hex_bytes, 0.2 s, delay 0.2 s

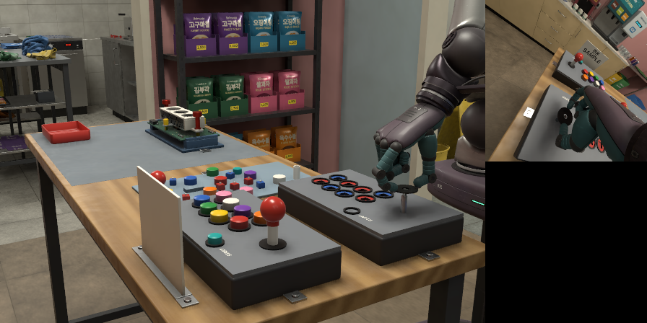R 248 285 814, 0 100 0, -93 0 -36, 20, tips 16 23 107, 17 70 108, 6 45 65, -10 42 57, -22 41 52. Camera 363, 0 28 96, 100 1 0

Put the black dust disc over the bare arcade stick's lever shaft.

7FA8048B8800800800F42800800800800800800800800800800800800800800800
